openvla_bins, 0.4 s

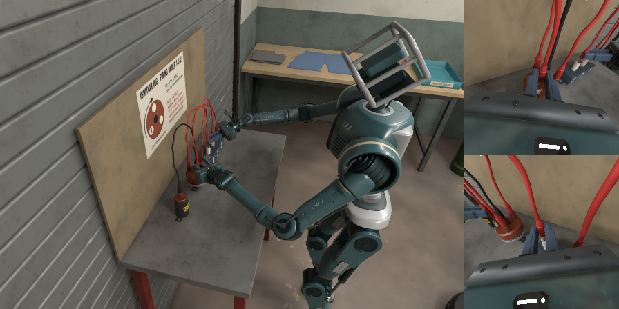R -108 -70 1566, -86 48 -15, -43 -54 72, 14. L -145 51 1394, -56 -23 80, 81 -34 47, 14. Base. Camera 1012, 2 -80 -60

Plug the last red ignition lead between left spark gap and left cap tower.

127 132 129 128 128 128 1 126 131 130 128 128 128 1 128 128 128
